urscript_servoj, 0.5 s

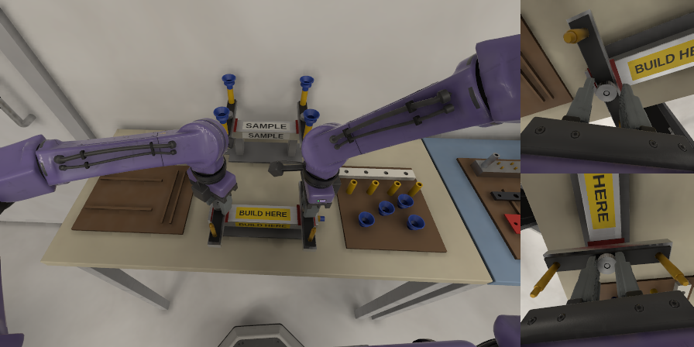R joints 150 8 23 121 -20 -43 144, 414 -138 945, 0 0 -100, 100 -1 0, 25. L joints 97 36 81 112 -56 -100 -111, 435 81 945, 0 0 -100, -59 -81 0, 38. Torso joints 754. Base. Camera 125 -5 1462, 61 -3 -79, -5 -100 0
servoj([2.6146, 0.1422, 0.4037, 2.1138, -0.3453, -0.7519, 2.5179]) # right
rq_move(187) # right
servoj([1.6852, 0.6332, 1.4067, 1.9502, -0.9832, -1.7422, -1.9291]) # left
rq_move(152) # left
set_torso([0.754])
set_base([0.000, 0.000, 0.0000])

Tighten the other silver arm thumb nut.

servoj([2.6180, 0.1397, 0.4055, 2.1155, -0.3401, -0.7523, 2.5248]) # right
rq_move(255) # right
servoj([1.6822, 0.6360, 1.4116, 1.9529, -0.9822, -1.7486, -1.9672]) # left
rq_move(255) # left
set_base([0.000, 0.000, -0.0002])
